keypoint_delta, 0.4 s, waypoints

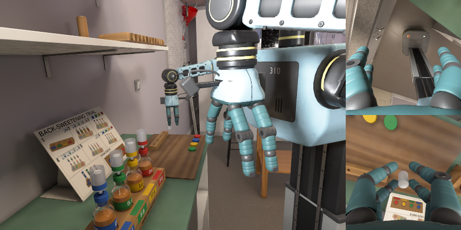R -19 300 1048, 0 100 1, 6 1 -100, 17, tips 18 -17 131, 19 17 131, -19 17 131, -19 -17 131. L 97 154 352, 0 100 0, -26 0 96, 112, tips 19 66 131, 19 -66 131, -19 -66 131, -19 66 131. Base. Camera 485, -2 25 97, 100 6 0

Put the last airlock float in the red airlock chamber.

R464453397500500493499499502t500500500i500500500m500497498r500504499 L500500500500500500500500500 B500500501
